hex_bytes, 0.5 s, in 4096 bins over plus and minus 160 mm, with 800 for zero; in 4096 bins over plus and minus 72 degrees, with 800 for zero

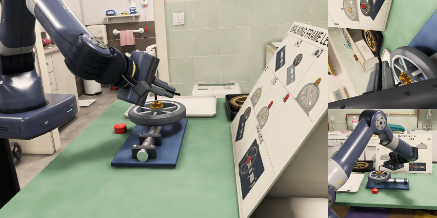R -3 192 739, 67 49 56, -38 87 -31, 4. Base. Camera 1170, -2 30 95, 100 7 0

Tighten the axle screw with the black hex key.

7DC8507717FA92E8A5FFF800800800
